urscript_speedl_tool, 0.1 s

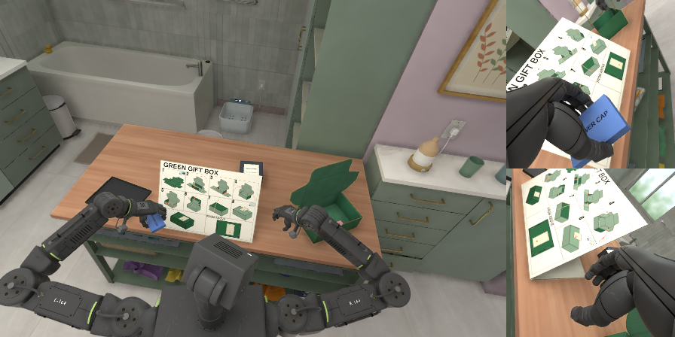R 174 901 624, -9 99 11, -61 -14 78, 40, tips 13 13 104, 18 66 106, 3 66 105, -10 66 102, -23 68 92. L -296 901 609, 12 99 7, -84 14 -53, 50, tips 13 -7 105, 18 -70 105, 3 -70 105, -10 -70 102, -23 -67 92. Base. Camera 1074, 5 70 71, 100 -8 0

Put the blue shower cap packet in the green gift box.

speedl(in_tool([0.000, 0.000, 0.000, 0.00, 0.00, 0.00]), a=5) # right
rq_move(128) # right
set_thumb([0.000, 0.000, 0.000]) # right
set_index([0.000, 0.000, 0.000]) # right
set_middle([0.000, 0.000, 0.000]) # right
set_ring([0.000, 0.000, 0.000]) # right
set_little([0.000, 0.000, 0.000]) # right
speedl(in_tool([0.000, 0.000, 0.000, 0.00, 0.00, 0.00]), a=5) # left
rq_move(143) # left
set_thumb([0.000, 0.000, 0.000]) # left
set_index([0.000, 0.000, 0.000]) # left
set_middle([0.000, 0.000, 0.000]) # left
set_ring([0.000, 0.000, 0.000]) # left
set_little([0.000, 0.000, 0.000]) # left
set_base([-0.041, -0.278, 0.15])
